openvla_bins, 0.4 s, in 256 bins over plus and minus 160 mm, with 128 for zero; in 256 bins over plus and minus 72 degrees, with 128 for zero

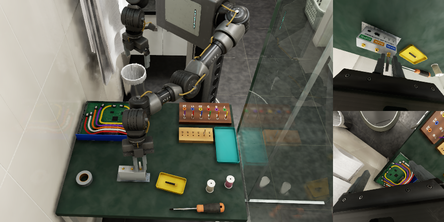R -129 -229 1277, 0 63 77, 75 51 -42, 110. L -98 213 1102, 6 88 47, 99 -11 9, 20. Camera 1077, 0 -63 -77

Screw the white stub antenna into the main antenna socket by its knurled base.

128 128 128 128 128 128 255 127 129 129 128 110 106 47
